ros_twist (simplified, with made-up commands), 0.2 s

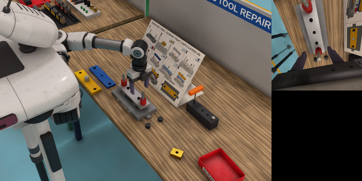R 639 73 139, 0 0 -100, 100 0 0, 70. Base. Camera -26 -871 1140, 42 62 -66, 82 -57 -1

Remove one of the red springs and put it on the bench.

twist: {linear: {x: 0.008, y: -0.094, z: -0.104}, angular: {x: 0.00, y: 0.00, z: 0.00}}
gripper: {position: 0.070}
cmd_vel: {linear: {x: 0.000, y: 0.000}, angular: {z: 0.00}}
